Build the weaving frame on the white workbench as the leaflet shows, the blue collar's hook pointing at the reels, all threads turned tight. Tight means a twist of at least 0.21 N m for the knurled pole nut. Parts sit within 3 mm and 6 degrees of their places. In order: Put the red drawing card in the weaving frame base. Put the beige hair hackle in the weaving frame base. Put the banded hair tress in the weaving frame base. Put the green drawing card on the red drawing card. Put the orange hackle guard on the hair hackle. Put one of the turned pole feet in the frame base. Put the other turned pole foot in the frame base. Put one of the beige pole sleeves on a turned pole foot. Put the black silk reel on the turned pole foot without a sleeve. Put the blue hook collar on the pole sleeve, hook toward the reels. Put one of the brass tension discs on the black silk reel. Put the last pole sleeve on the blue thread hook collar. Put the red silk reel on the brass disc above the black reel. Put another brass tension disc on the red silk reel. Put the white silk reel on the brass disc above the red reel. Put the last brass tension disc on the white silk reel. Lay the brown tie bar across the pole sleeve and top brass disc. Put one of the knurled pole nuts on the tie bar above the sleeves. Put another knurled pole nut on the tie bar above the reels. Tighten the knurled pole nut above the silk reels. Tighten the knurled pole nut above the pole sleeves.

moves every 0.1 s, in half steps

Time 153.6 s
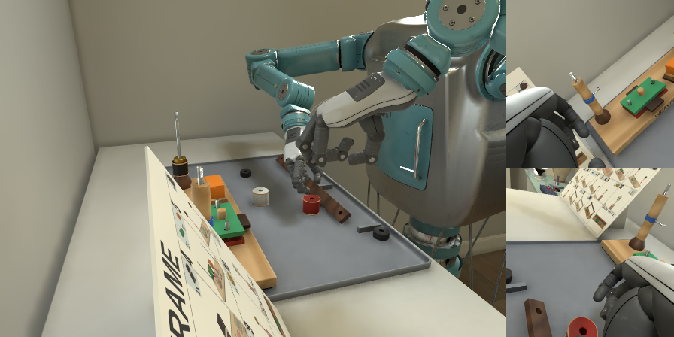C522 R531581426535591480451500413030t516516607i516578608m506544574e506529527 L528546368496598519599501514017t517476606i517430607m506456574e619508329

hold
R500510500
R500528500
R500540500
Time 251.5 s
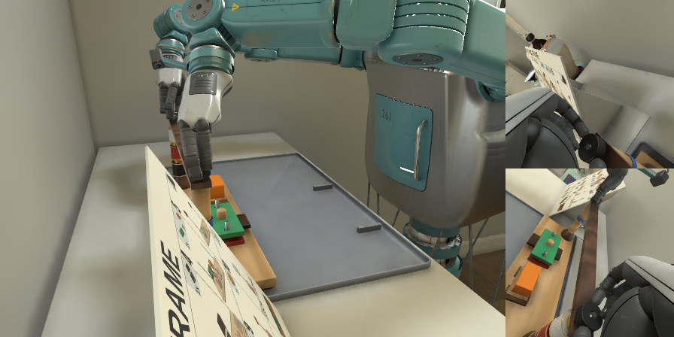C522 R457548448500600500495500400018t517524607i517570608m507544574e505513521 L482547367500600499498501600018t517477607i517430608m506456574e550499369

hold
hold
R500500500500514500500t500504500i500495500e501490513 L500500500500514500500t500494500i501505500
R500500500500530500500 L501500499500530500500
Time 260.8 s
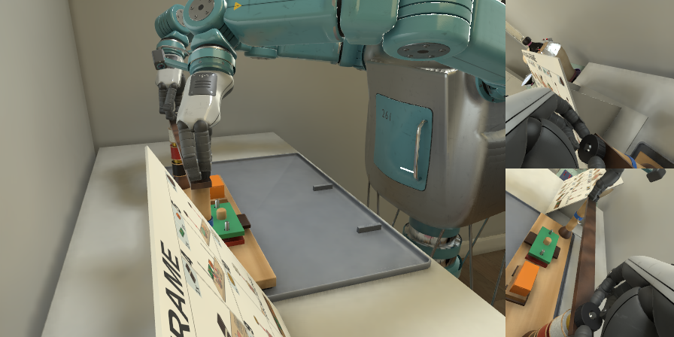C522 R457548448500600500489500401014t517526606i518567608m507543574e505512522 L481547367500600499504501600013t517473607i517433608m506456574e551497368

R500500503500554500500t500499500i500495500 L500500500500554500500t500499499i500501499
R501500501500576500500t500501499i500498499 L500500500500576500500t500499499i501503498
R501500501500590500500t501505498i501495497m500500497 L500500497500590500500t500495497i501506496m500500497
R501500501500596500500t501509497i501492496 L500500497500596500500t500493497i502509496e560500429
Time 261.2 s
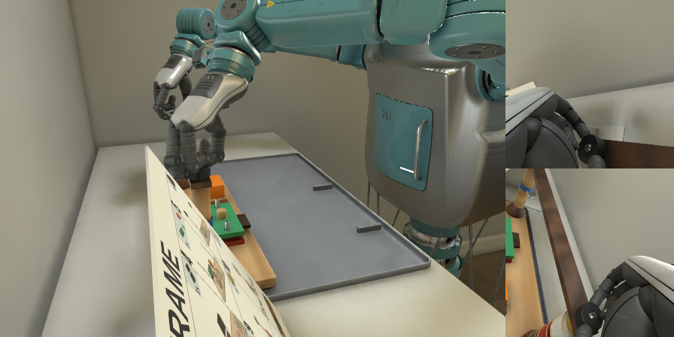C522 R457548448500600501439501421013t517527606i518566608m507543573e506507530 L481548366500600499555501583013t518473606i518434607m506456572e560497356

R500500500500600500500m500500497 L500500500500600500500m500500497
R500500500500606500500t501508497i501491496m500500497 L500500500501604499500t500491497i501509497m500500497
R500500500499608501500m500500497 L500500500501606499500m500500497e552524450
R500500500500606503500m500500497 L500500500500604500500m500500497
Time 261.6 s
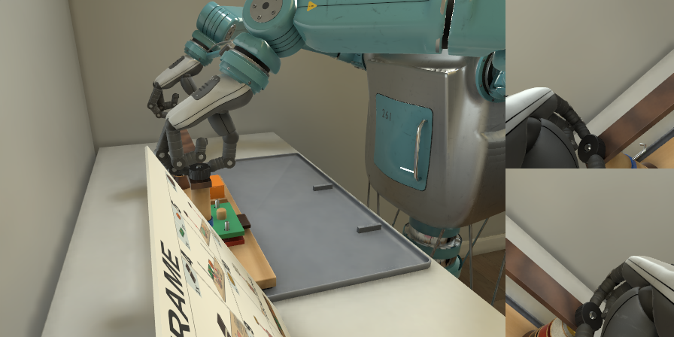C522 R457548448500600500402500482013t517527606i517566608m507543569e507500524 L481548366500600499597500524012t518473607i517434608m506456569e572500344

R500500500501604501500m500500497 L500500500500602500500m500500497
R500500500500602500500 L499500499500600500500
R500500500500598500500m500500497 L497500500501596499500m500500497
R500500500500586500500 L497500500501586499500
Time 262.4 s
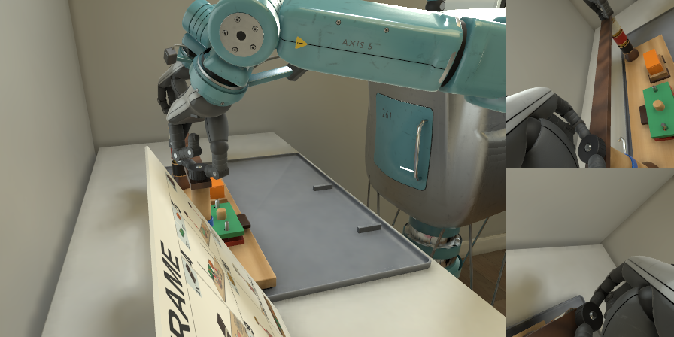C522 R457548448500600500430500571013t517527606i517566608m507544564e511501494 L481548366499600499575500434012t518473607i517434608m506456563e568510345

hold
hold
R500500500501486499500t501505499i501494498e498490513 L500500500501488499500t500495498i501506498
R500500500500470500500t500501500i500499500 L500500500500470500500t500499500i500501500
R500500500500444500500t500499500i500501500 L500500500500444500500t500501500i500499500m500501500
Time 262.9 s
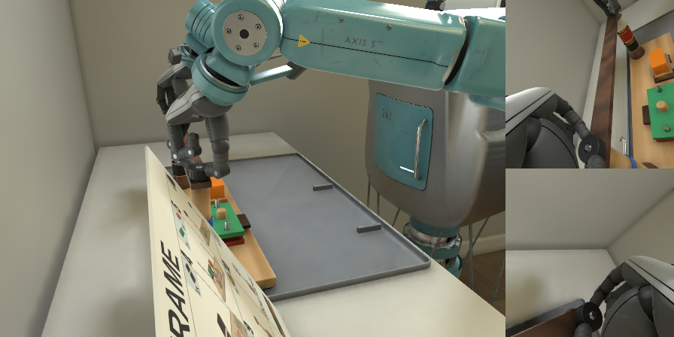C522 R457548448499600500423499564013t517527606i517566608m507544563e511500497 L481547366499600499581500442013t518473607i517434608m506455563e569510344

R500500500499424499500t499498500i500502500 L500500500500424500500t500502500i500498500
R499500501500410497500t499497500i500502500e485494591 L500500500500410500500t500503500i500498500
R499500501500406500500i500502500 L501500501500404500500t500503500i499498500
R499500501500400500500 L501500501501398501500i499498500
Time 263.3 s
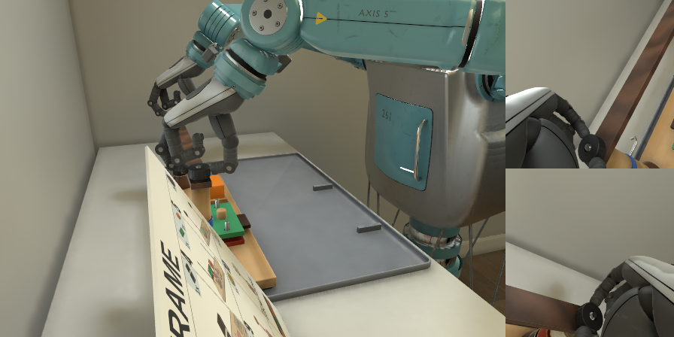C522 R457548448500600500400500510017t517524606i517569608m507544563e508499515 L481548366500600499600500497017t518476607i517432608m506456563e574504342

R500500500499392499500m500499503e497520586 L500500500501390501500i500499500
R499500501499390499500m500500506 L500500500501388501500m500500505
R497500500499394499500m500500506 L499498501500392503500t500499499i500500499m500501507
R497502500500398500500m500500506 L500500500499398501500m500502507
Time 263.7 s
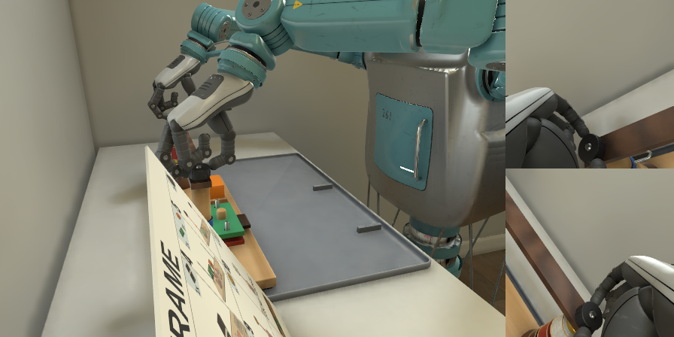C522 R457548448500600501416500446018t517524606i517570608m507544567e507504529 L482548366500600500580500560018t518477607i517430608m506456565e566499349

R499500499500400500500m500500505 L500502500500400500500m500500506e435492572
R497500500500404500500i500500499 L501502501500404500500t499500500m500499505
R499500499500416500500m500500503 L500500503500416500500
R501502499499430501500 L500502503500432500500
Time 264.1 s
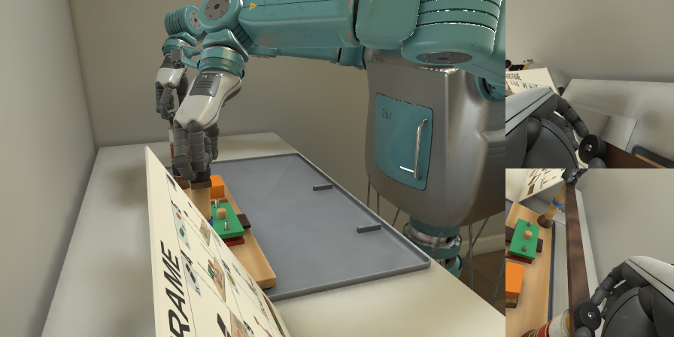C522 R456548448500600500476500403018t517524606i517570607m507544573e505512525 L481547366500600499516501599017t517476606i517430608m506457573e554499363

R501500499499456501500 L501502501500458500500m500500501
L501500501
hold
R500500500 L500500500500500500500
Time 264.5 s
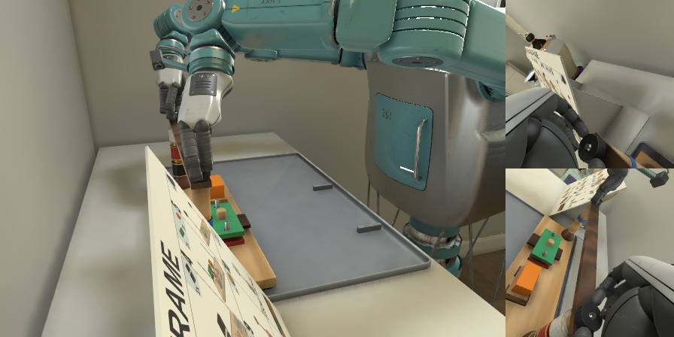C522 R457548448500600499495499400018t517524606i517570607m507544574e505513521 L482547367500600499498501600018t517476606i517430608m506457574e550500368

hold
R500500500500506500500t501505500i500495500 L500500500500506500500t501495500i501505500
R500500500500518500500e500490518 L501500499500520500500
R499500501500540500500 L500500497500540500500e523486466
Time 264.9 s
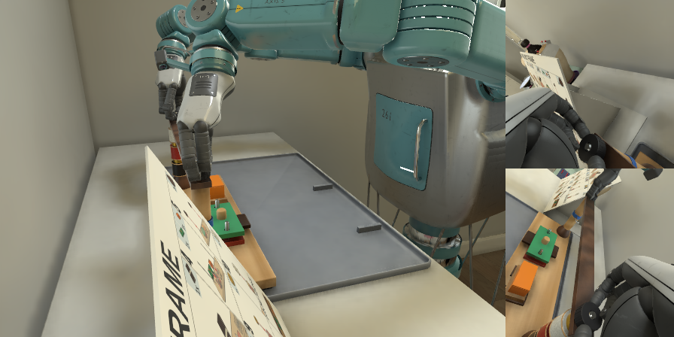C522 R457548448500600500486500401014t517526607i517566608m507544574e505512522 L482548367500600499507501600013t518473607i518433608m506457574e551500367

R500500500501564499500t500499500i500499500 L499500499500564500500t500501500i500501500
R501500501500582500500t500503498i500497498m500500498 L499500499500582500500t499498499i500504498m500500499
R501502501500592500500t501506497i501493497m500500497 L500500500501592499500t500494498i501507497m500500497
R501500501500598500500t501508497i501492497 L500500500500596497500t500492497i501508496e563504432
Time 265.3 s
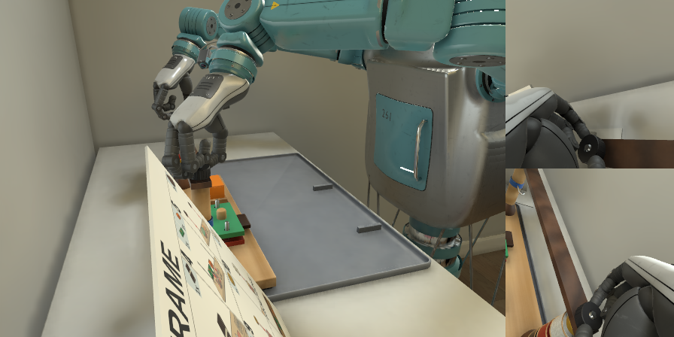C522 R457548448500600501434500425013t517527606i517566607m507544572e507507530 L481548366500600499561501579013t517473606i517434608m506457572e561499354

R503500500499604499500t501508497i501491497m500500497 L500500500500602500500t500491497i501509497m500500497
R501500499499608501500m500500497e504460453 L500500500500606500500m500500497
R501500499500608500500m500500497 L500500500501606499500m500500497
R501500499500604500500m500500497e504474415 L500500500501604499500i502509496m500500497
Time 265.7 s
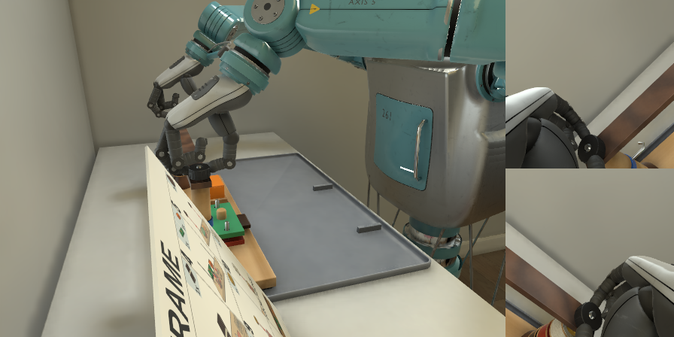C522 R457548448500600500401500490013t517527606i517566608m507544569e507499522 L481548366500600499599500517012t517473607i517434608m506457569e572502343

R501500499500602500500 L499500499500600500500
R501500499500600500500m500500497 L499500499500598500500m500500497
R501500499500594500500 L499500501500594500500
R501500499500582500500m500500497 L499500501500582500500
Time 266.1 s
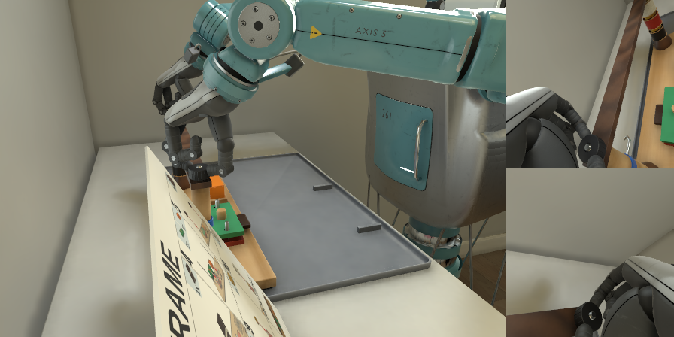C522 R457548448499600500416499554013t516527606i517566608m507544566e509498504 L481548366499600499587500452012t517473607i518434608m506456566e572509342

R501500499500564497500e520510423 L499500501500562500500m500499497
R501500499500536497500 L500500500500534500500
Rt502508497m500501498 L500500500
hold
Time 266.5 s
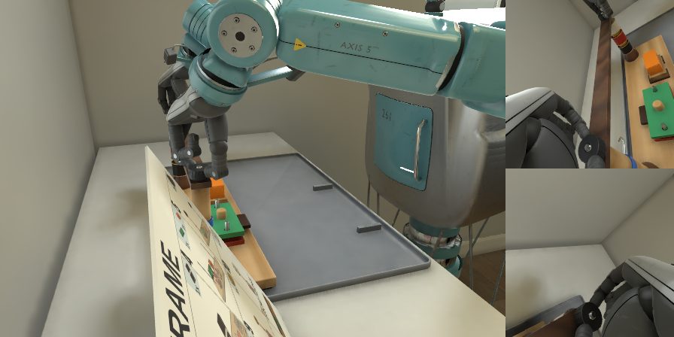C522 R457548448499600500430499571013t517527606i517566608m507544563e512500494 L481548366499600499575500434013t517473607i518434608m506455563e568511345

hold
R500500500500486500500t501505498i501494497 L500500500500486500500t501494498i501506498
R500500500499470499500t500501500i500499500m500500501 L500500500500470500500t500499500i500502500e518486487
R500500500500444497500t499499500i500501500 L500500500500444500500t500501500i500499500
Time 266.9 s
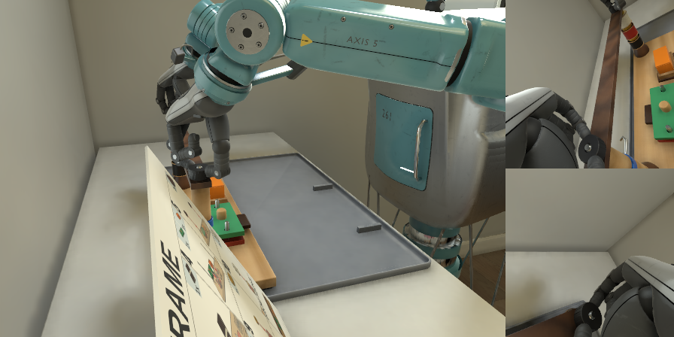C522 R457548448499600500421499561014t517527607i517566608m507545563e511499497 L481548366499600499584500446013t517473607i518434608m506455563e569510344

R499502499500422497500t499498500i500502500 L501500499500424500500t500502500i500498500
R500502500501410499500t499497500i500502500e488490594 L501500499500410500500t500503500i500498500
R500500500499406499500i500502500 L500500500501404501500t500503500i500498500
R501500501499400499500t499498500 L501500501501400501500t500502500
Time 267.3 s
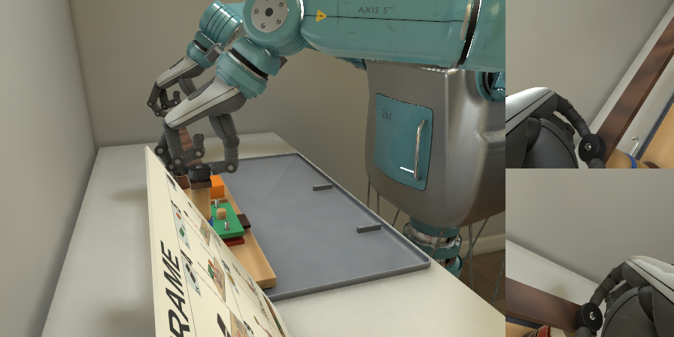C522 R457548448499600500401499510017t517524607i517568608m507545564e508497515 L481548366500600499600500498017t517476607i518432608m506455563e574504342

R500500500499394499500t500500499m500499503 L501500501501394501500e474464528
R499500501500392500500m500499506 L499498501501392501500i499499500m500501503
R499500501500396500500t501500500 L499498501500396503500
R497500500499402499500m500500506 L500500500499400501500t500499500m500501505e442484561
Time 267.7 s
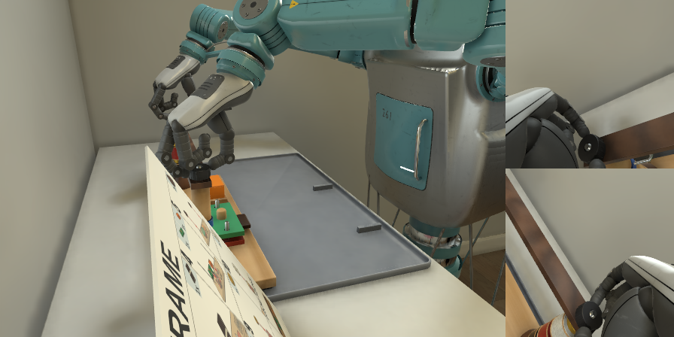C522 R457548448499600501426500433018t517524606i517569608m507544569e507503529 L482548366499600499570501572018t517477607i517430608m506456566e566498349

R497500497499404499500m500500504 L500502500500402500500i500500499m500500506
R499500499500404500500m500500504 L499500501501404501500m500500506
R500500500500412500500 L500500503500414500500m500500505e448504571
R500500500500426500500 L501500501500428500500m500500503
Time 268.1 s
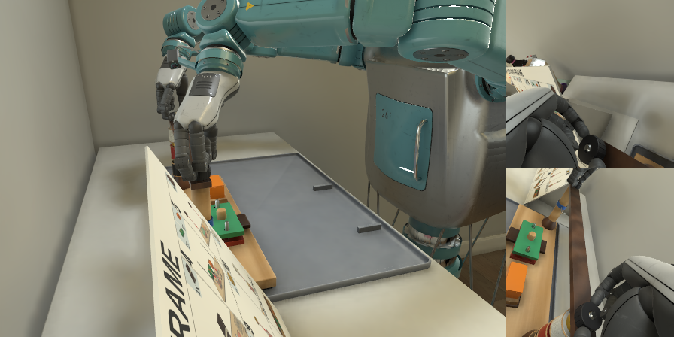C522 R457548448500600500480500402018t517524606i517569608m507544573e506511526 L481547367500600499512501599017t517476607i517430607m506457572e554498363

R501500499500452500500 L501500501500452500500m500500502
R501502499500478500500
Lm500500501
hold
hold
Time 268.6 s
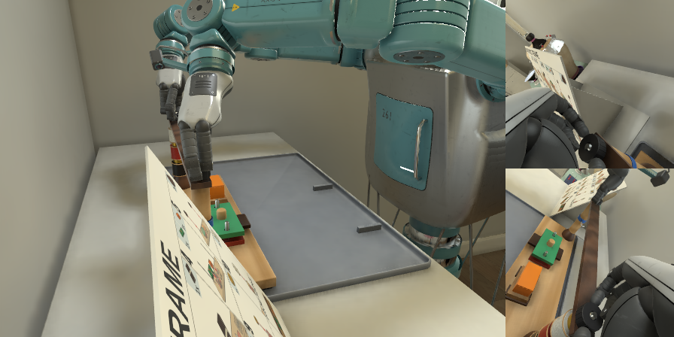C522 R457548448501600500495500400018t517524606i517569608m507544574e505513521 L482548367500600499497501600017t517476607i517430607m506457574e550499369

R500500500501514501500t500504500i500496500 L499502499500514500500t500496499i500503500
R500500500501530501500t500505500i500494500e501488528 L499500499500530500500t501495499i500505500
R499498501500556500500 L501498499500554500500
R499500501500578500500t500499500i500499499 L501500499500576500500t500501500i500500501e550484436
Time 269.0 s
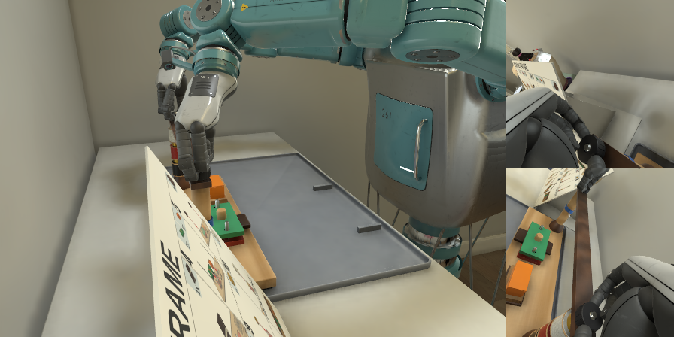C522 R457548448500600501481501402014t517526607i517566609m507544574e506510526 L481548367500600499512501599013t517473607i517433608m506457574e554498363

R501500501500590500500t501502498i501496497m500500499 L501500499500590500500t499498499i500503499m500500499
R501500501499594501500t501506497i501493496m500500497 L501500499500596497500t499495498i501506497m500500497
R501500501499600501500t501508497i502491496e508452490 L499500499501600499500t500492497i502508496
R501500501499606499500m500500497 L497500500500606500500m500500497
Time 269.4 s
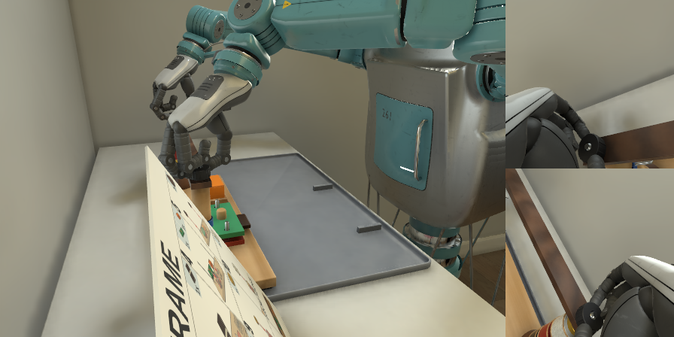C522 R457549448500600501421500439013t517527606i517566608m507544571e507502529 L482548366501600499575500566012t517473606i517434607m506457572e566498349

R500500500499610499500t501508498i502490496m500500497 L499500501500608500500t500491497i501509497m500500497e551522452
R500500500500606500500m500500497 L499500501500604500500m500500497
R501500501500604500500m500500497 L499500501500602500500m500500497
R501500501500600500500m500500497e509492406 L499500501500600500500t501492497m500500497
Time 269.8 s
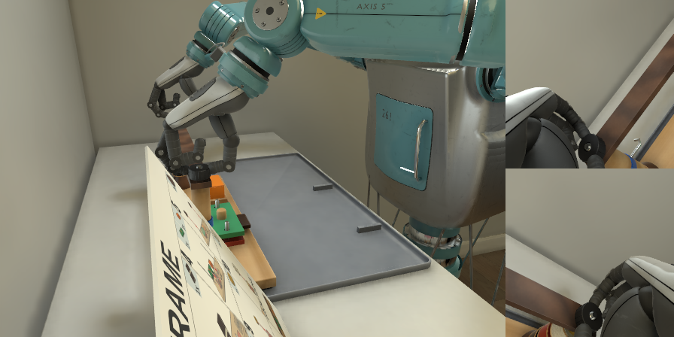C522 R457548448500600500400500501013t518527606i518566608m507544568e508497515 L481548366500600499600500507012t517472606i517434608m506457569e574504342

R501500499500598500500 L499500501499598499500
R501500499500586500500t500508497m500500497 L499500501499586499500m500500497
R501500499500570500500 L499500501500572500500
R503500500500544500500 L500500503500546500500
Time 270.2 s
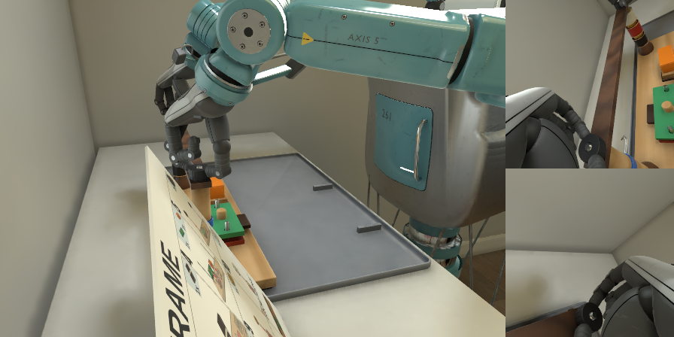C522 R457548448500600500424500565013t517527607i518566608m507544565e511499496 L481548366500600500581500441012t518473607i517434608m506457565e569510344

Rm500501498 L501500501m500499498
hold
Lt499494498i501506497
Lt499496499i501504498m500499499
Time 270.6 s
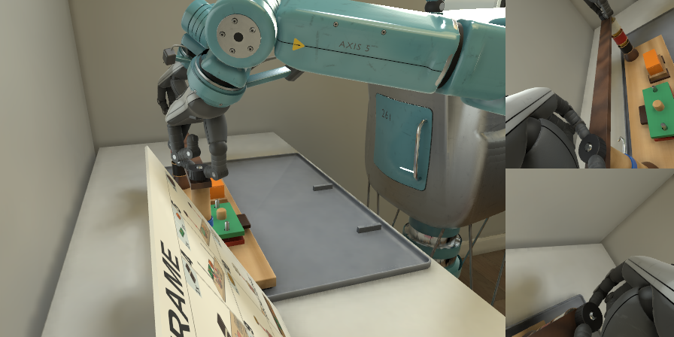C522 R457548448500600500430500572014t518527606i518566608m507545563e512500493 L481548366500600500575500434013t518473607i517434608m506456563e567510345

R500500500500494500500t500505498i500494497 L501500501500496500500t500498499i501502499
R500500500500482500500t500501500i500499500 L500500500500484500500t500499500i500501500m500500501
R500500500500462500500t500499500i500501500e491482543 L500500500499464501500t501501500i500499500m500501501e523484484
R500500500500438500500t500498500i501502500 L500500500499438501500t500502500
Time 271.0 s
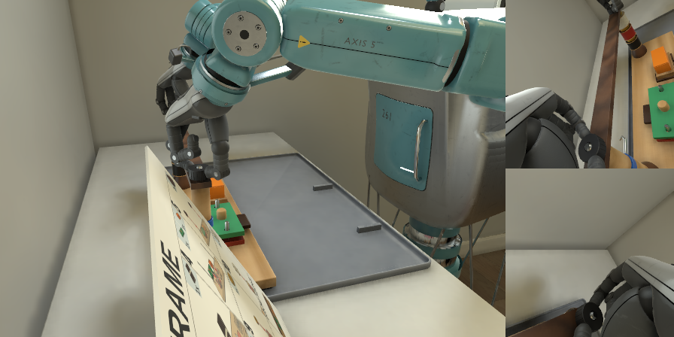C522 R457548448500600500424500566014t518527607i517567608m507545563e511498497 L481548366500600500580500440014t517473607i518434608m506455563e570509344

R499500501500418500500t499497500 L503500500500418500500t500503500i499498500
R499500501499408499500t499497500i500502500 L501500501501408501500t500503500i499498500
R500500500499404499500e492498596 L500500500501404501500i499498500
R500500500499398499500i499502500m500500501 L500498500501398501500
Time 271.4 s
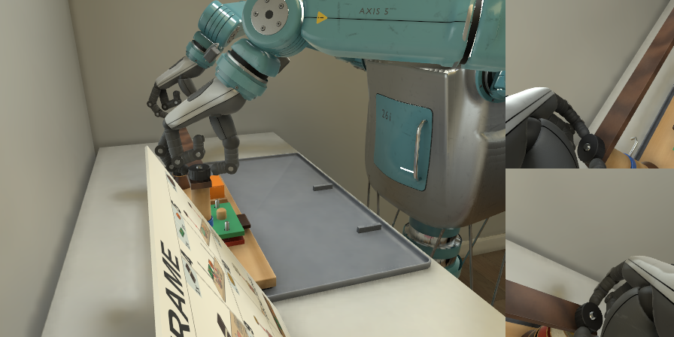C522 R457549448500600501400500504019t517523607i518569608m507545563e508496516 L481548366500600499600500502018t517477607i517431608m506456564e574503342

R500500500500394500500t500501500m500499506 L500498500501392501500t500499500m500501504e466460536
R499500501497396500500t500501500 L500498500500392503500m500500506
R499500501497400500500i500500499m500500506 L500498500499398501500i500500499m500499507
R497500500499402499500m499500506 L500502500500402500500m500500506
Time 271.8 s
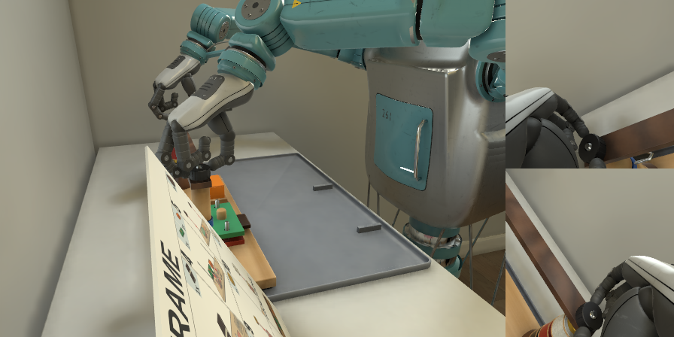C522 R457548448500600500423500436018t517524607i517570608m507544568e507502530 L482548366499600499572501569018t517476607i517430608m506456569e566497350

R496500498500402500500m499500505 L499502501500402500500m500500505e440494571
R496500498500406500500m500500504 L500500503500404500500
R500500500499416501500m500500502 L500500503500416500500
R501502499499432501500 L501502501500434500500
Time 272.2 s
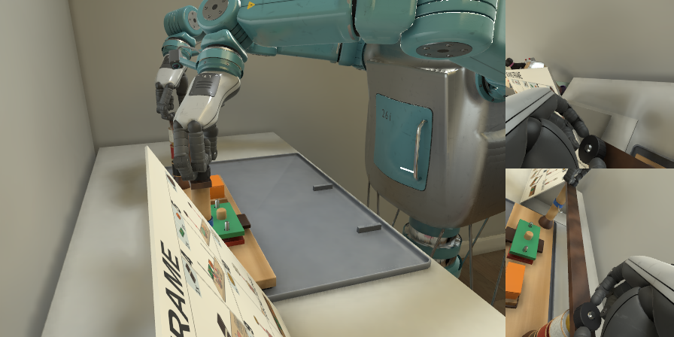C522 R457548448500600500477500403018t517524607i517570607m506544574e506511525 L481548367500600499515501599017t517476607i517430607m506456574e553497365

R501502499500460500500 L501502501500462500500
L501500501500486500500
R500500500501498501500
hold
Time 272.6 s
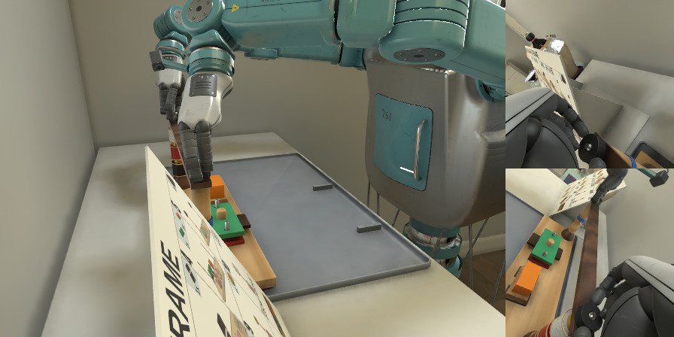C522 R457548448500600500495500400018t517524607i517570607m506544574e505512521 L482548367500600499497501600017t517476607i517430607m506456574e550498369

hold
hold
R500500500500512500500t500503500i500497500 L499500499500514500500t500497499i500502500e509492489
R500500500500530500500t500505500i500495500 L499500499500530500500t500495499i500505500
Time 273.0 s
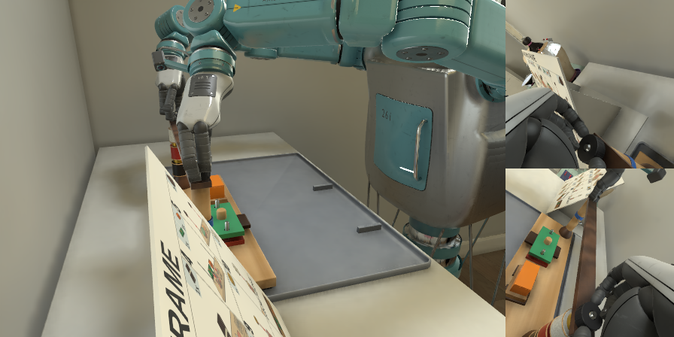C522 R457549448500600500489500401016t517525607i517569607m506544574e505512522 L481548366500600499504501600016t517475607i517431607m506456574e551498368

R501498501500556500500 L501500499500554500500
R501500501500576500500t500499499i500495500 L501500499500576500500t500501500i501505500
R500500500500590500500t500500499i500498499 L501500499501590499500t499500499i500501499e559490428
R500500500500596500500t501503498i501495498m500500497 L500500500501596499500t500496498i501504498m500500498
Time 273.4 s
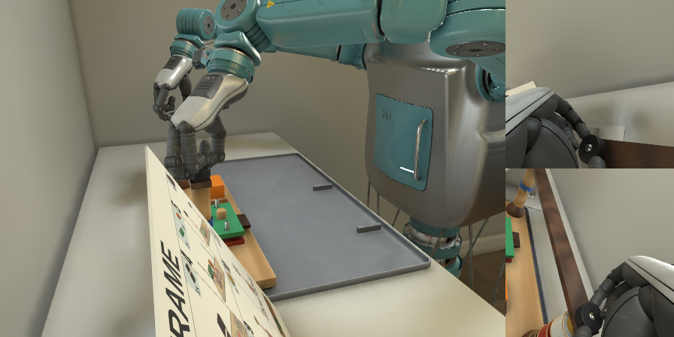C522 R457549448500600501446501416015t516525606i517566608m506544574e506507530 L482548366500600499548501588014t518474606i517434608m506456574e560496357

R501500501500600500500t501508497i501493496 L500502500501600499500t500492497i501506497m500500497
R501500501499606501500m500500497 L500500500500606500500i501507497
R501500499499608501500t501509498i501491497m500500497 L500500500500606500500t500491498i501509497m500500497e552522450
R501498499499606501500m500500497 L499500501500604500500m500500497
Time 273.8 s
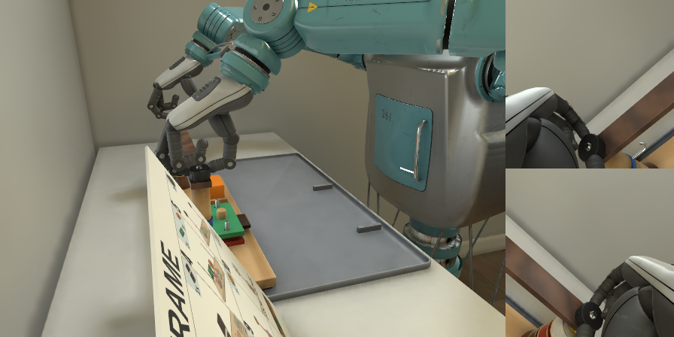C522 R457549448500600500402500483013t516527606i517566608m506544570e507500524 L481548366500600499597500524013t517473606i517434607m506456570e572500344

R500498500499604499500m500500497 L499500501500602500500m500500497
R500500500499602499500i502491496m500500497 L497500500500600500500t501492497m500500497
R501500499500598500500 L497500500500598500500m500500497
R501500499500586500500m500500497e518502403 L499500501500586500500
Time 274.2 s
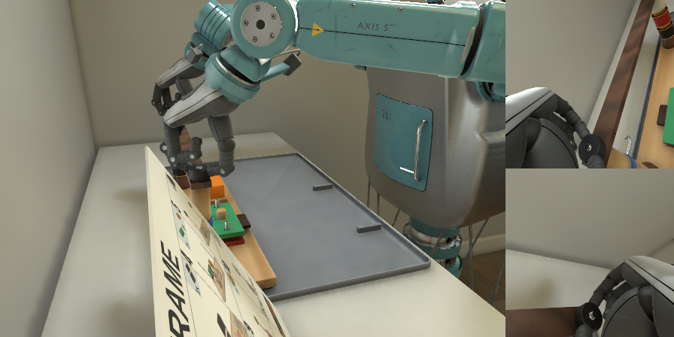C522 R457548448499600500410500543013t516527607i518566608m506544567e509500506 L481548366500600500593500464013t517473607i517434608m506456567e573507342

R501500499500572500500 L499500501500572500500m500500497
R501500499500546500500t502509497m500500497 L500500500499546501500
L500500500499520501500
Lm500499498
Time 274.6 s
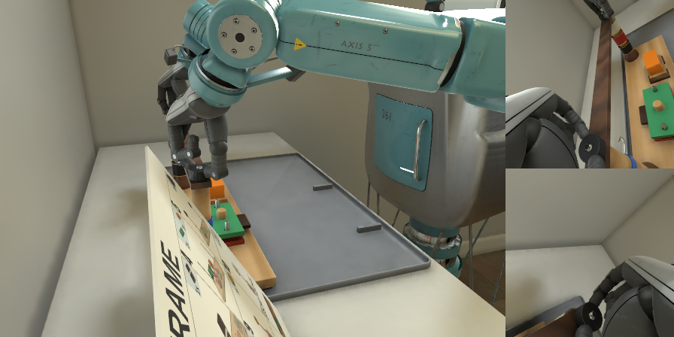C522 R457548448499600500430499571013t516527607i518566608m506544564e511501494 L481548366499600500575500434013t517473607i517434608m506456564e568510345

Rm500501499
hold
R500500500500496497500t501505498i500495497 L500500500500496500500t501495498i501505498
R500500500499484499500t500501500i500499500m500499500 L500500500500482500500t500499500i500501500m500500501
R500500500500464500500t500499500i500501500 L500500500500462500500t500501500i500499500m500501501
